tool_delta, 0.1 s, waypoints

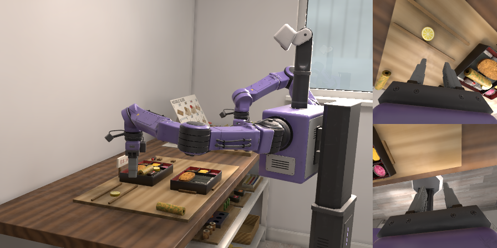R 251 408 1877, 0 100 0, 34 0 94, 42. L -178 449 1542, 1 100 1, -3 -1 100, 43. Base. Camera 542, 1 17 99, 100 -4 0

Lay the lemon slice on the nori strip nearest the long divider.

R500500500500500499500 L562469525501501543500 B500500500
